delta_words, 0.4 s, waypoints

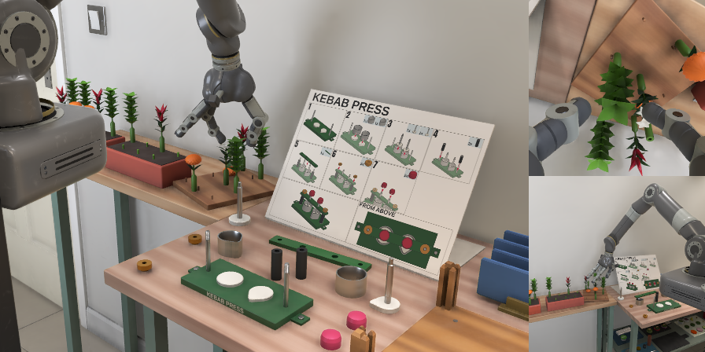R -60 430 1434, 9 97 24, -94 0 35, 51, tips 0 -38 176, 30 125 157, 0 36 178, -30 124 158. Camera 583, 0 34 94, 100 -1 0

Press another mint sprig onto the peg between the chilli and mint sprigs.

R left 1 down 4 near 1 tipaway 0 close 35t500514500i500500500m500485500r500502499
